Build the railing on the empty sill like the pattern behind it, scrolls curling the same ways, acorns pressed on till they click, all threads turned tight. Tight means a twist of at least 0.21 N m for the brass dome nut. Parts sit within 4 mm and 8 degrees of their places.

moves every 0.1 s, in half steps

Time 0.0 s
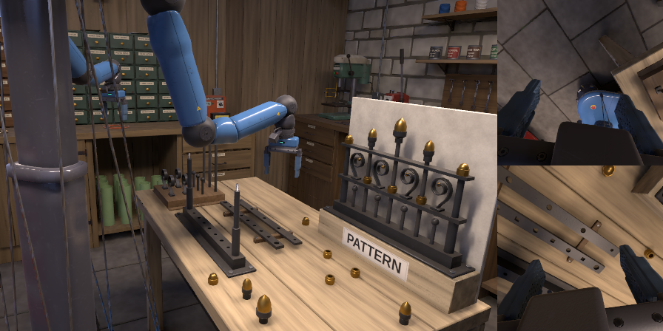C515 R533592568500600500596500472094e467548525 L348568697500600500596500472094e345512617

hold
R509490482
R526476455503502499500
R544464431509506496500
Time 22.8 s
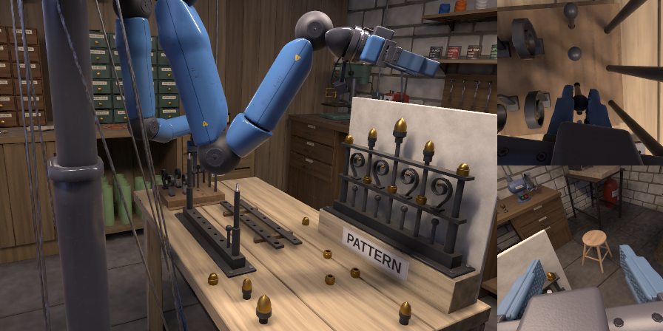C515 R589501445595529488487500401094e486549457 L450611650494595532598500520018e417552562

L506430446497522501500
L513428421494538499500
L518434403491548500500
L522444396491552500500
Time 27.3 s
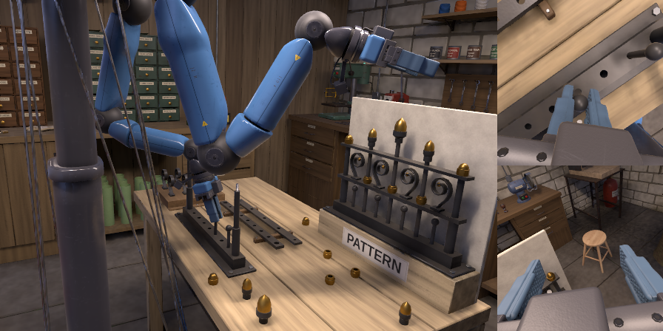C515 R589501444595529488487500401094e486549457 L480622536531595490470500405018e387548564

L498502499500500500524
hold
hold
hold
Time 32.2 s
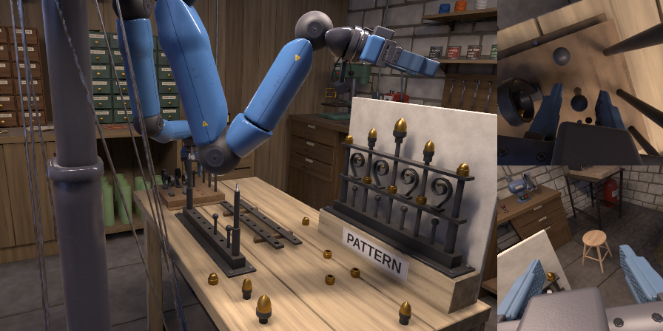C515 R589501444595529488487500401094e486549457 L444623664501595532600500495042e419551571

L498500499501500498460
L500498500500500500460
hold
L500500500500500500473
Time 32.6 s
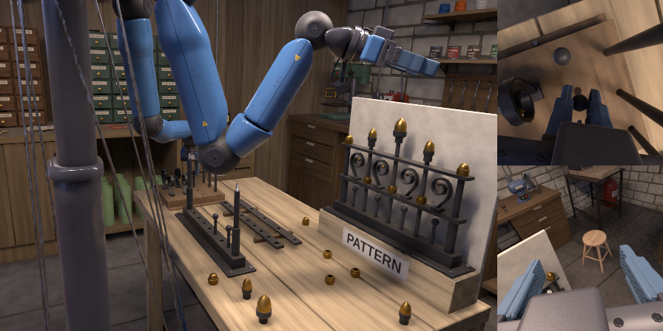C515 R589501444595529488487500401094e486549457 L444622664502595532600500495019e418551571

hold
L500492500
L500468500
L501446498
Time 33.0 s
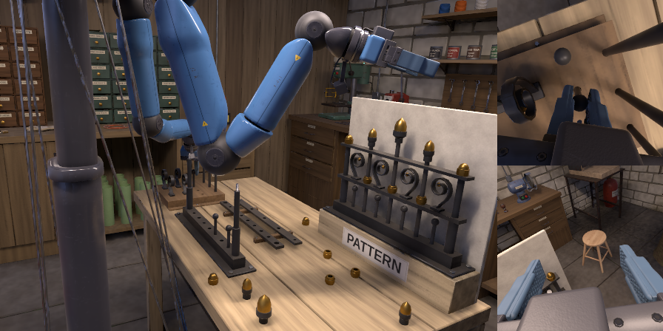C515 R589501444595529488487500401094e486549457 L444621664502595532600500495018e418551570

L503442490
L511446476
L522448446499506502500
L534448420497516501500
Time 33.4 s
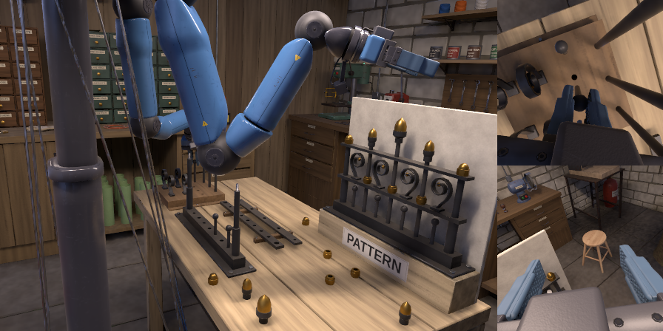C515 R589501445595529488487500401094e486549457 L447607658502595532600500494018e417552564

L540450405497524501500
L542454397496530500500
L542460393495536502500
L538464391495542502500
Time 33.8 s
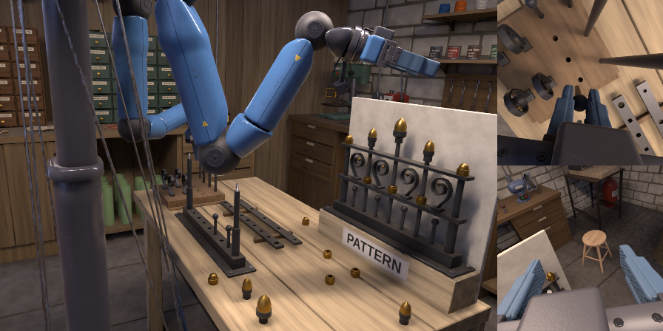C515 R589501444595529488487500401094e486549457 L456597636507596529596501472018e411552551

L536470387495550502500
L534478386496556503500
L530488385497562501500
L523498385498566499500
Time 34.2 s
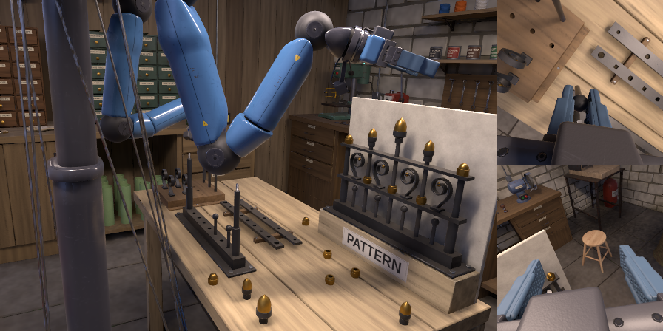C515 R589501444595529488487500401094e486549457 L464592611516596522577501436018e400550542

L518508387499566497500
L513516387500566496500
L510526385500566496500
L506534383500566496500
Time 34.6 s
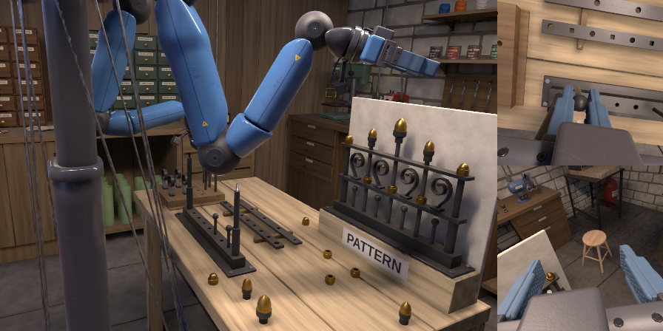C515 R589501444595529488487500401094e486549457 L467595587526596512537501407018e384545538

L503540384500560496500
L502544390500550496500
L502548408497538496500
L501548430497524496500
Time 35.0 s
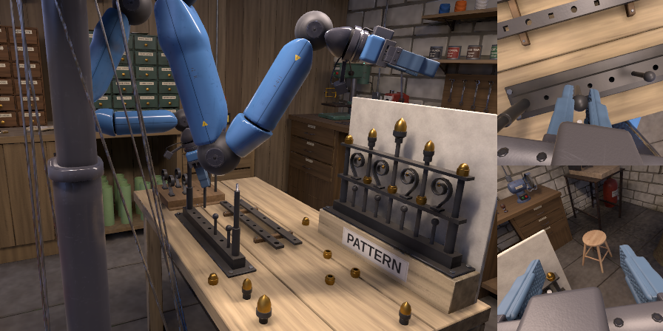C515 R589501444595529488487500401094e486549457 L468604564531595501500501400018e371541549

L500546462498510499500
L499538486
L499522497
hold
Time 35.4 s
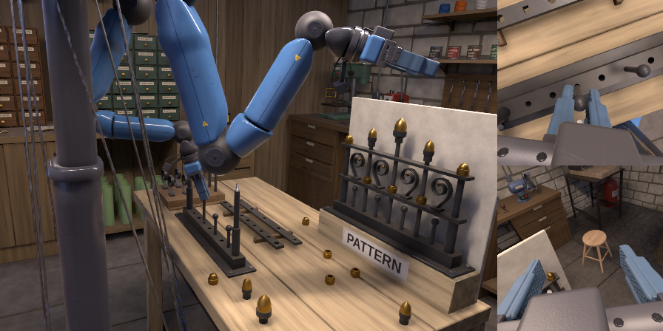C515 R589501444595529488487500401094e486549457 L468612559532595499496500400018e371541553

hold
hold
L500502500
L502508501
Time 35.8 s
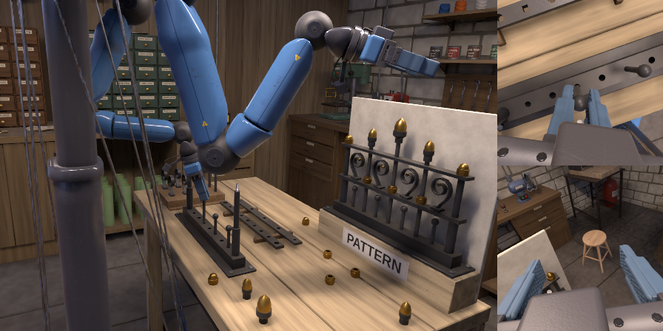C515 R589501444595529488487500401094e486549457 L468613559532595499496500400018e371541553

L503510499
L501510498
L498510499
L500510500
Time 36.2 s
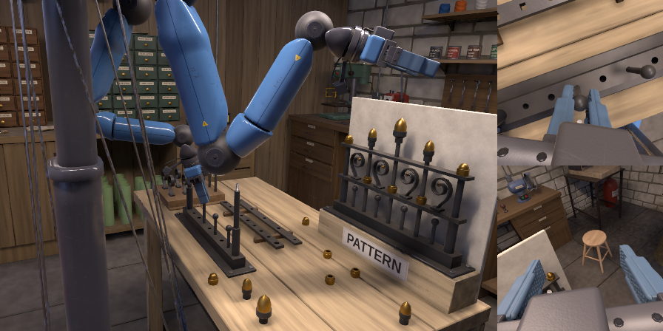C515 R589501444595529488487500401094e486549457 L468615559532595499496500400018e372542553

L500510500
L500510500
L500510500
L500510500
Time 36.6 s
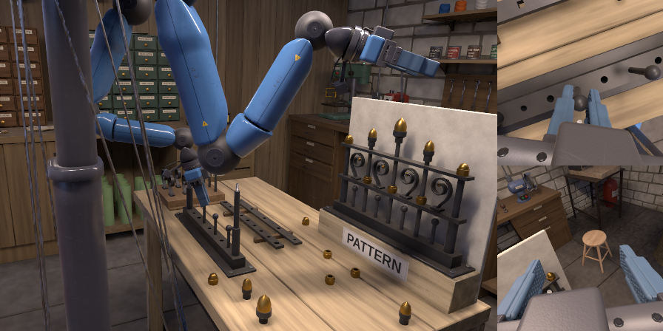C515 R589501444595529488487500401094e486549457 L468618559532595499496500400018e372542553

L500510500
L500510500
L500510500
L498510499
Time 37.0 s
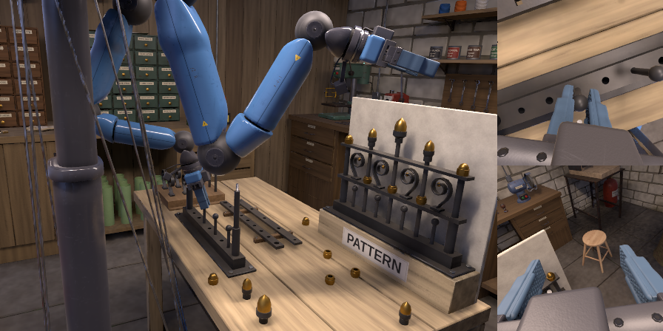C515 R589501444595529488487500401094e486549457 L468620559532595499496500400018e373542554

L498510499
L499510502
L500508500
L500504500
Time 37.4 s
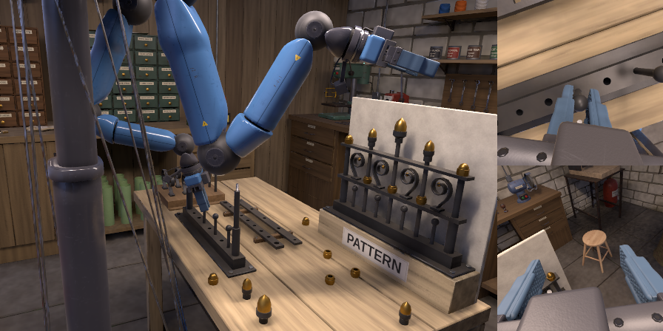C515 R589501444595529488487500401094e486549457 L468622559532595499496500400018e374543554

hold
hold
L498502499500500500524
hold
L500502500
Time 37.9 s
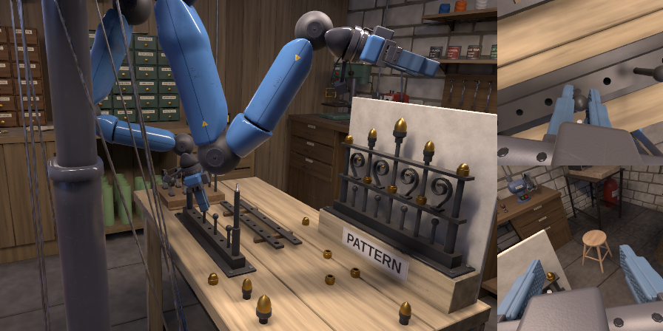C515 R589501444595529488487500401094e486549457 L468622559532595499496500400018e373542554

hold
hold
hold
hold
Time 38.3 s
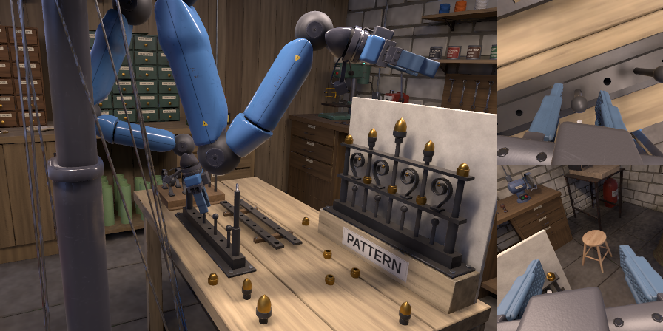C515 R589501444595529488487500401094e486549457 L468622559532595499496500400042e374543554

hold
L500488500
L499464502
L500444513500498500500
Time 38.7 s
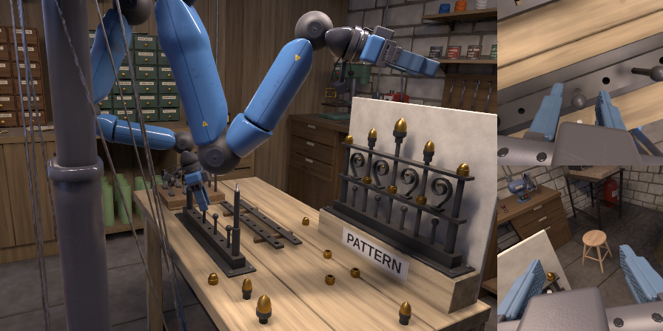C515 R589501444595529488487500401094e486549457 L468619559532595499496500400042e373542553

L504434539501492503500
L508432566501482507500
L506434590500474513500
L500440605498468517500
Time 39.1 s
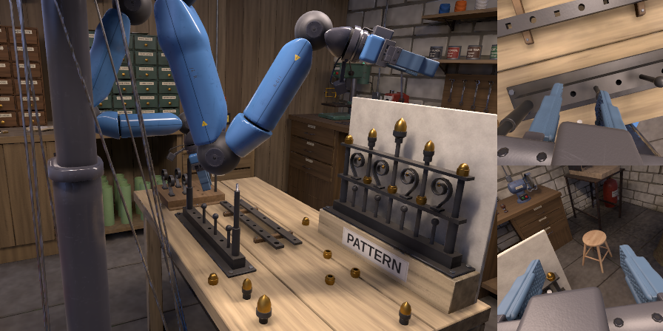C515 R589501444595529488487500401094e486549457 L469604572527596502508500400042e378544544

L494448613497464519500
L484460614497460519500
L471472616497456519500
L460482617496454516500
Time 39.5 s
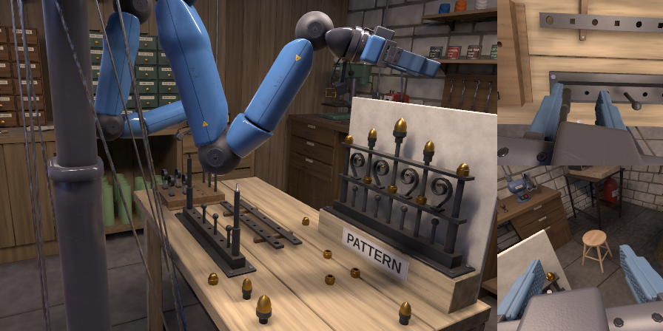C515 R589501444595529488487500401094e486549457 L465595596513599504537499407042e397549542

L454494616497452510500
L451504617500450504500
L451510617503450499500
L454514619507454495500
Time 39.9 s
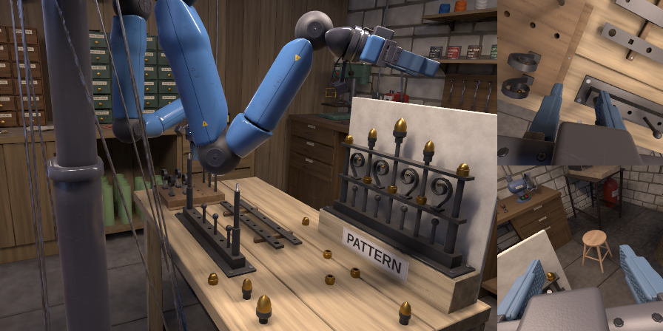C515 R589501444595529488487500401094e486549457 L454595621508599506568499426042e410552550

L459518619512456491500
L462522621515458490500
L465522624516460491500
L468522623517464493500
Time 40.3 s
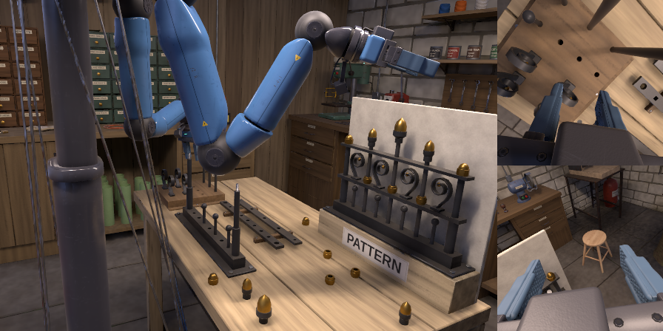C515 R589501444595529488487500401094e486549457 L445599647512598518587499451042e415552561

L469526622516468495500
L471530614514474496500
L476532596511482497500
L484536571507490499500
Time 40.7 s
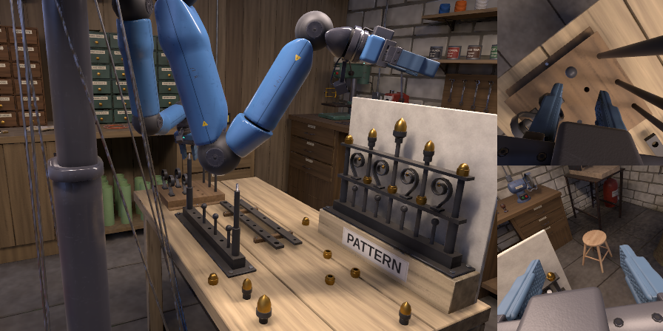C515 R589501444595529488487500401094e486549457 L439605669510595528594499467042e417550575

L492540536504496500500
L499534511
L500516500
hold
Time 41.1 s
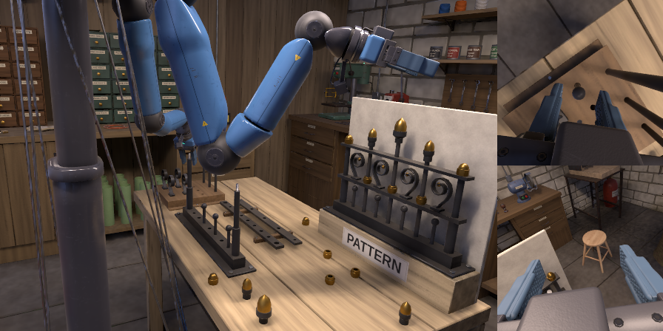C515 R589501444595529488487500401094e486549457 L438612676510595531595500470042e418549579

hold
hold
L502526501
L503550504
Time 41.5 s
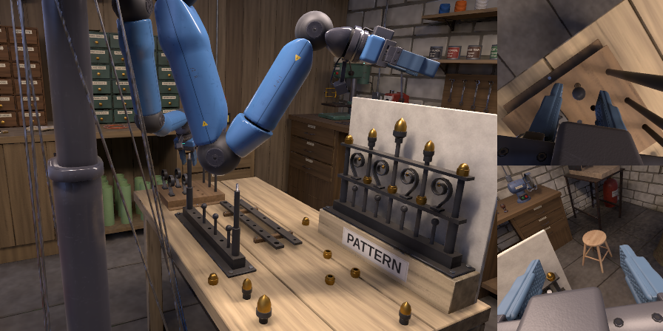C515 R589501444595529488487500401094e486549457 L438613676510595531595500470042e418549579

L503550504
L502534501
L500518500
hold
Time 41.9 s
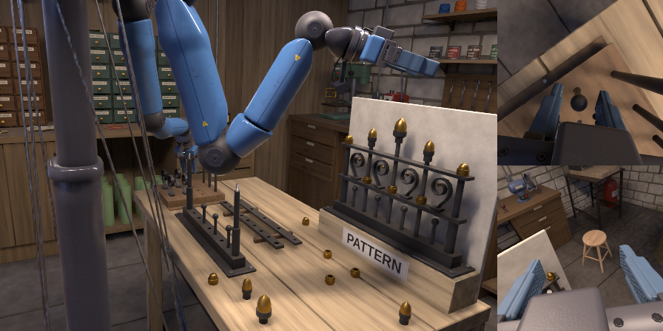C515 R589501445595529488487500401094e486549457 L438623676510595531595500470042e418548581

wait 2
L500500500500500500460
L500500500500500500460
L500498500500500500460
hold
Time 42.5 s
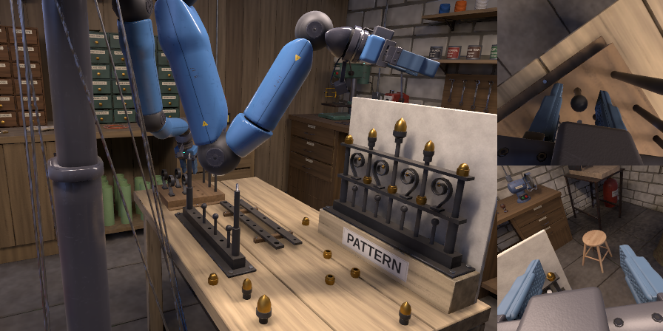C515 R589501444595529488487500401094e486549457 L438623676510595531595500470038e418548581

hold
L500500500500500500469
hold
hold
L500496500
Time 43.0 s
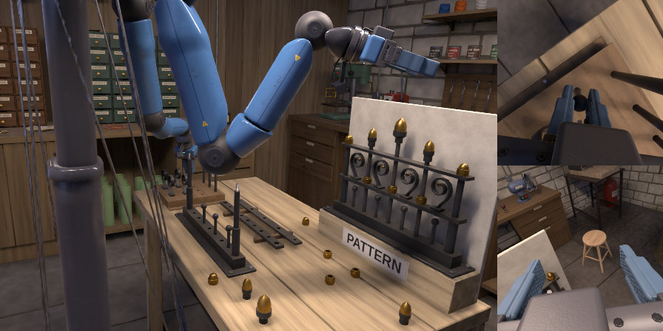C515 R589501444595529488487500401094e486549457 L438623676510595531595500470018e418548581

L500474500
L501450498
L502444492
L505450482
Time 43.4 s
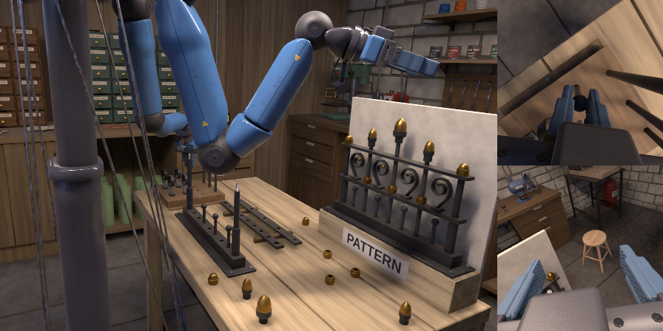C515 R589501445595529488487500401094e486549457 L438614675510595531595500470018e418549579

L515454456
L524456429
L530460410
L533462400502500501500
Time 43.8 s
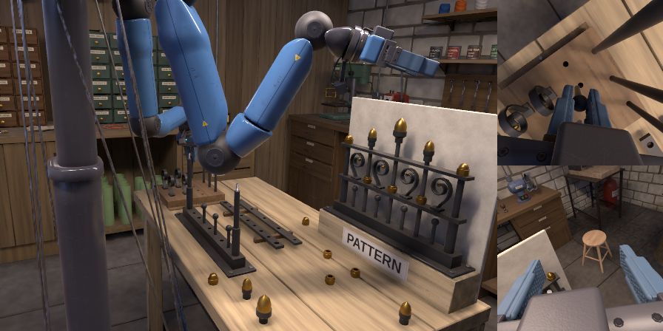C515 R589501445595529488487500401094e486549457 L443605662509595531595500470018e416551566

L534464395502492501500
L534468394502484501500
L534472394500480500500
L534474394500476500500
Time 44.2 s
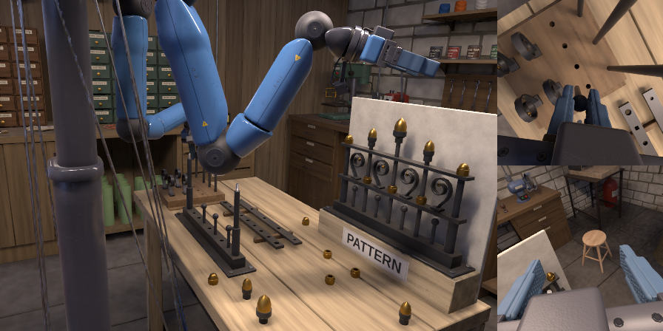C515 R589501444595529488487500401094e486549457 L451597639505594534598502480018e410552549

L534478394500472500500
L535484392500468500500
L535490392500466500500
L535498389498468499500
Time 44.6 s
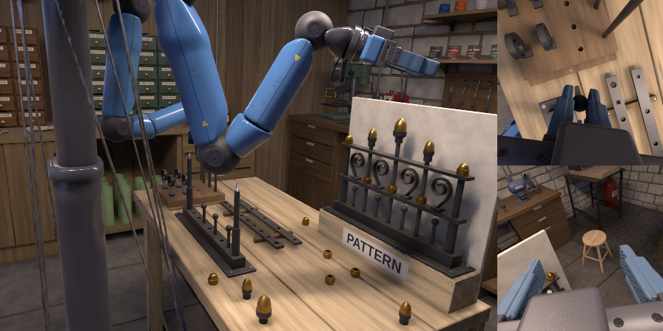C515 R589501444595529488487500401094e486549457 L459593615497594535600502503018e400550545

L526506389496472498500
L515516392497476496500
L494530401497484496500
L473544415496492498500
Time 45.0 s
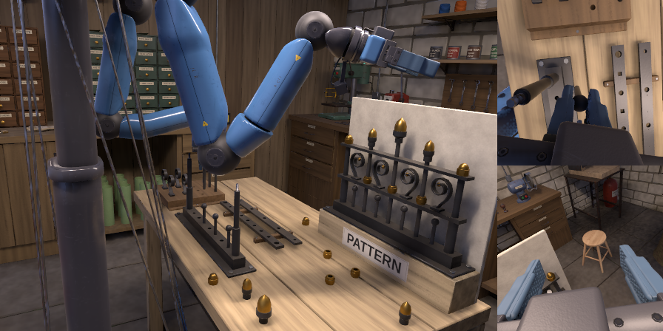C515 R589501444595529488487500401094e486549457 L463596592493594533598501520018e391549549

L461556438
L460564456498498499500
L474558477
L490546493
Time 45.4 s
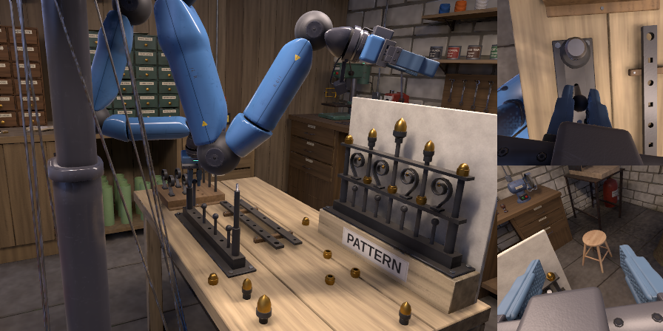C515 R589501444595529488487500401094e486549457 L455609582493594532598500522018e381546552

L499526497
hold
hold
hold
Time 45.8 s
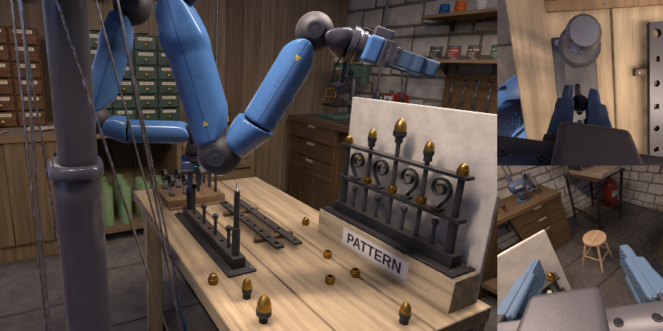C515 R589501444595529488487500401094e486549457 L455612582493595532598500522018e381546552

hold
hold
L501502503
L501506503
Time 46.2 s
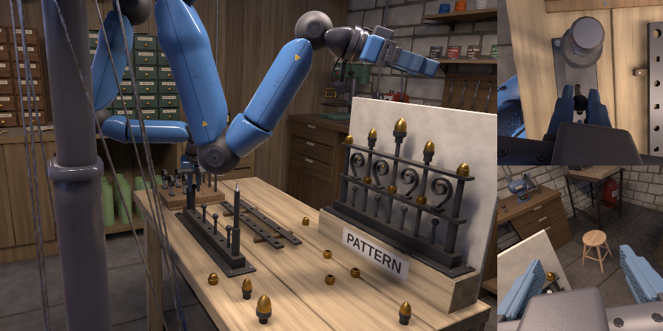C515 R589501444595529488487500401094e486549457 L455612582493595532598500522018e381546552

L502510501
L500510500
L500510500
L498510499
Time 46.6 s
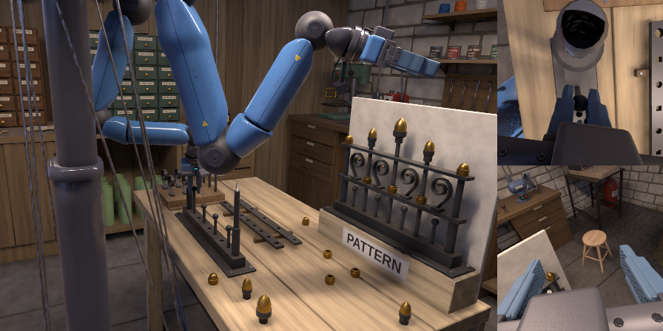C515 R589501444595529488487500401094e486549457 L455615582493595532598500522018e382546552

L500510500
L500510500
L500510500
L500510500
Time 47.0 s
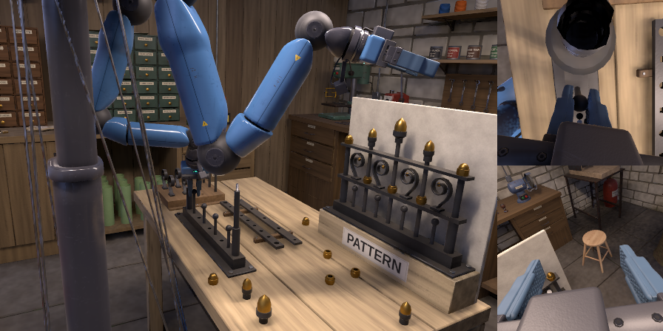C515 R589501444595529488487500401094e486549457 L455617582493595532598500522018e382546552

L500510500
L500510500
L500510500
L500510500
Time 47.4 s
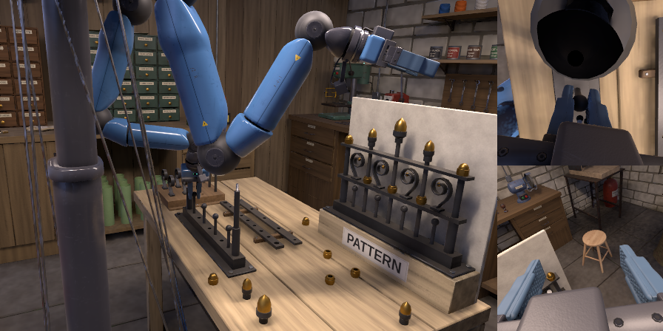C515 R589501444595529488487500401094e486549457 L455620582493595532598500522018e383546552

L500510500
L500510500
L500510500
L500506500
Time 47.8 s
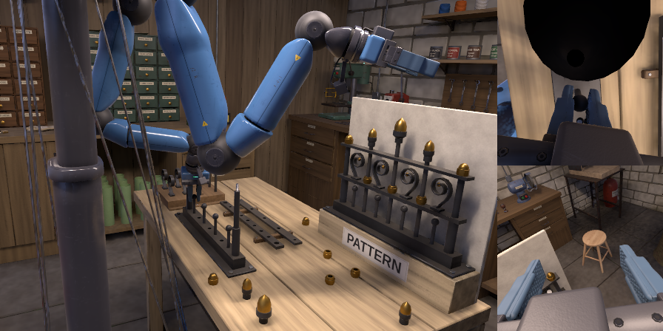C515 R589501444595529488487500401094e486549457 L455622582493595532598500522018e383547552

L500500500
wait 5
L500500500500500500532
hold
hold
hold
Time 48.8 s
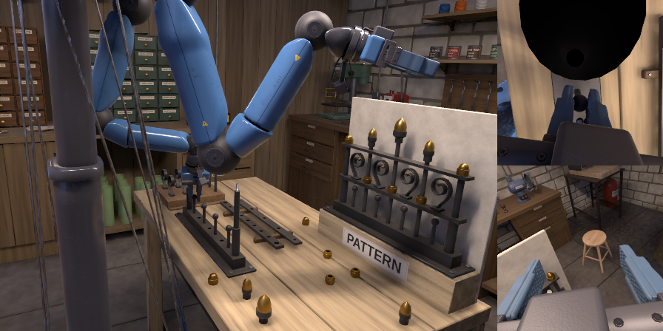C515 R589501444595529488487500401094e486549457 L455622582492595532598500522018e383547552

hold
hold
hold
hold
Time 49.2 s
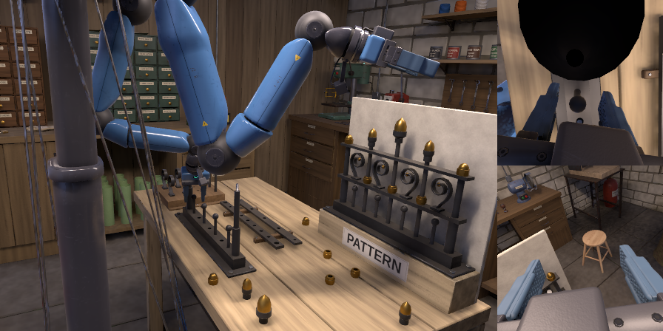C515 R589501444595529488487500401094e486549457 L455622582492595532598500522050e383547552

hold
L498498499
hold
L500480500
